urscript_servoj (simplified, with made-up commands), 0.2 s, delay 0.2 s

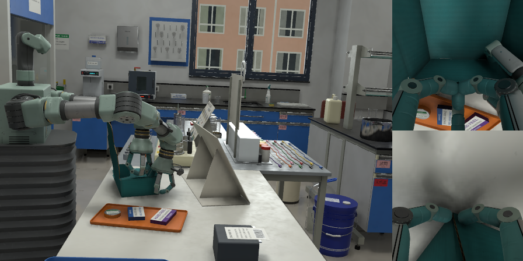R joints 100 21 -127 77 -88 83 13, 530 -173 860, -21 -5 -98, -97 -13 21, 14, tips 0 -17 133, 10 4 131, -16 7 134. L joints 90 -10 -91 71 -117 100 84, 458 -176 936, -5 -11 -99, 83 54 -10, 0, tips 0 8 132, 6 -4 133, -7 -3 132. Torso joints 356. Base. Camera 278 -1675 1389, 25 95 -17, 97 -25 5
right: servoj([1.7473, 0.3634, -2.2216, 1.3486, -1.5402, 1.4560, 0.2348])
right: rq_move(229)
right: set_thumb([0.000, -0.017, 0.133])
right: set_index([0.010, 0.004, 0.131])
right: set_middle([-0.016, 0.007, 0.134])
left: servoj([1.5664, -0.1832, -1.5895, 1.2403, -2.0462, 1.7494, 1.4592])
left: rq_move(255)
left: set_thumb([0.000, 0.008, 0.132])
left: set_index([0.006, -0.004, 0.133])
left: set_middle([-0.007, -0.003, 0.132])
set_torso([0.356])
set_base([0.000, 0.000, 0.0000])

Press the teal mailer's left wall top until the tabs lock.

right: servoj([1.7476, 0.3648, -2.2216, 1.3491, -1.5402, 1.4557, 0.2341])
right: rq_move(216)
right: set_thumb([0.000, -0.021, 0.133])
right: set_index([0.015, 0.006, 0.130])
right: set_middle([-0.019, 0.009, 0.133])
left: set_thumb([0.000, 0.006, 0.131])
left: set_index([0.003, -0.003, 0.130])
left: set_middle([-0.005, -0.001, 0.131])
